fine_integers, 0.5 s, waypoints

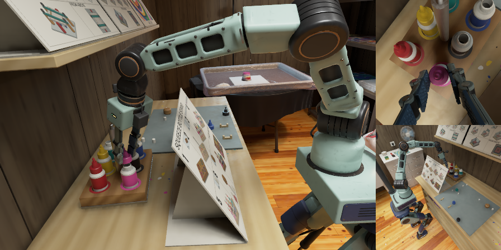R 640 36 998, 29 -23 -93, -62 -78 0, 33. Base. Camera 432 651 1342, 4 -92 -40, -100 -1 -7
63964,3638,99831,28031,-9732,5412,3263,0,0,0

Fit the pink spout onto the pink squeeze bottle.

63925,3567,97900,28086,-9634,5570,2282,-7,7,0
